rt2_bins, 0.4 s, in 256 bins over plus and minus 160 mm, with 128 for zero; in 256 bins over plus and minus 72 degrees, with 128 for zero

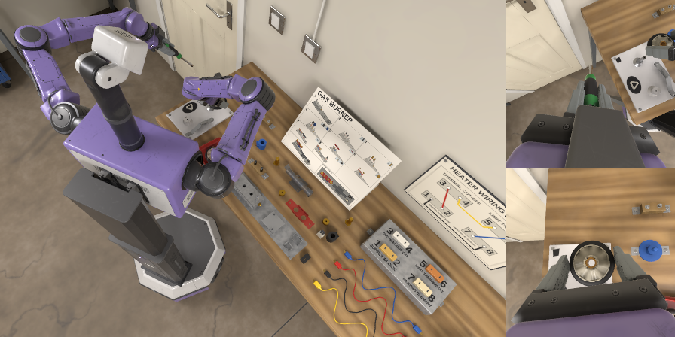R 531 -16 100, 54 -19 -82, -32 -95 1, 82. L 602 239 211, 40 -42 -82, -85 -50 -16, 25. Base. Camera -275 -451 1250, 44 13 -89, 40 -92 7

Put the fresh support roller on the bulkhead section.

0 134 151 115 128 128 128 93 128 128 128 128 128 128 231 128 128 128
